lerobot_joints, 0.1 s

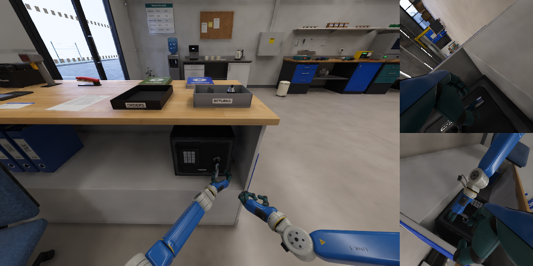R joints 39 80 -89 130 -54 -49 43, 500 -235 569, 92 -26 -29, 27 96 1, 23, tips 16 20 106, 16 74 108, 6 43 74. L joints 24 -7 -28 60 -30 5 -51, 676 -116 496, 100 0 -8, 0 100 -1, 49, tips 16 -15 124, 21 -79 125, 4 -80 125. Torso joints 298. Base. Head 0 32. Camera 142 -2 1111, 85 0 -53, 0 -100 0
{"right_j1.pos": 39.1, "right_j2.pos": 79.7, "right_j3.pos": -88.5, "right_j4.pos": 129.6, "right_j5.pos": -53.8, "right_j6.pos": -49.1, "right_j7.pos": 43.4, "right_grip.pos": 24, "right_thumb_x.pos": 16.4, "right_thumb_y.pos": 20.5, "right_thumb_z.pos": 106.0, "right_index_x.pos": 16.5, "right_index_y.pos": 73.8, "right_index_z.pos": 107.5, "right_middle_x.pos": 6.2, "right_middle_y.pos": 43.2, "right_middle_z.pos": 74.1, "left_j1.pos": 24.4, "left_j2.pos": -6.6, "left_j3.pos": -27.7, "left_j4.pos": 59.7, "left_j5.pos": -29.7, "left_j6.pos": 5.1, "left_j7.pos": -50.8, "left_grip.pos": 51, "left_thumb_x.pos": 15.6, "left_thumb_y.pos": -15.1, "left_thumb_z.pos": 124.0, "left_index_x.pos": 21.5, "left_index_y.pos": -78.8, "left_index_z.pos": 125.2, "left_middle_x.pos": 4.2, "left_middle_y.pos": -79.9, "left_middle_z.pos": 125.0, "t1.pos": 298.3, "forward.pos": 0.0, "left.pos": 0.0, "turn_left.pos": 0.0, "pan.pos": 0.0, "tilt.pos": 32.1}

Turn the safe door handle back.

{"right_j1.pos": 39.1, "right_j2.pos": 79.7, "right_j3.pos": -88.5, "right_j4.pos": 129.6, "right_j5.pos": -53.8, "right_j6.pos": -49.1, "right_j7.pos": 43.4, "right_grip.pos": 24, "right_thumb_x.pos": 16.5, "right_thumb_y.pos": 20.6, "right_thumb_z.pos": 106.0, "right_index_x.pos": 16.6, "right_index_y.pos": 74.4, "right_index_z.pos": 107.5, "right_middle_x.pos": 6.2, "right_middle_y.pos": 43.3, "right_middle_z.pos": 73.9, "left_j1.pos": 18.9, "left_j2.pos": -4.7, "left_j3.pos": -31.1, "left_j4.pos": 67.7, "left_j5.pos": -30.1, "left_j6.pos": 2.0, "left_j7.pos": -50.6, "left_grip.pos": 52, "left_thumb_x.pos": 14.4, "left_thumb_y.pos": -14.1, "left_thumb_z.pos": 123.9, "left_index_x.pos": 21.4, "left_index_y.pos": -78.8, "left_index_z.pos": 125.2, "left_middle_x.pos": 4.1, "left_middle_y.pos": -79.8, "left_middle_z.pos": 125.0, "t1.pos": 298.3, "forward.pos": 0.0, "left.pos": -0.1, "turn_left.pos": 0.0, "pan.pos": 0.0, "tilt.pos": 32.1}
